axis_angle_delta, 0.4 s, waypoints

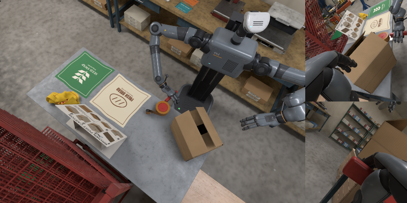R 345 -203 -10, 14 43 -89, 31 84 46, 89, tips 17 -6 124, 28 99 125, 6 100 125, -17 100 121. L 464 270 371, -1 0 -100, -50 87 0, 96, tips 17 13 122, 29 -106 123, 6 -107 125, -18 -107 121. Base. Camera 1022 -149 1299, -40 -13 -91, -45 89 7

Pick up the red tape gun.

right position: 0.0 0.3 -0.2; rotation: 0.88 -0.48 0.00 1.0; gripper: 8.9; thumb: 0.0 0.0 0.0; index: 0.0 0.0 0.0; middle: 0.0 0.0 0.0; ring: 0.0 0.0 0.0
left position: 0.0 0.0 0.0; thumb: 0.0 -0.1 0.0; index: 0.0 -0.1 0.0; middle: 0.0 0.0 0.0; ring: 0.0 0.0 0.0
base: 0.0 0.0 0.0
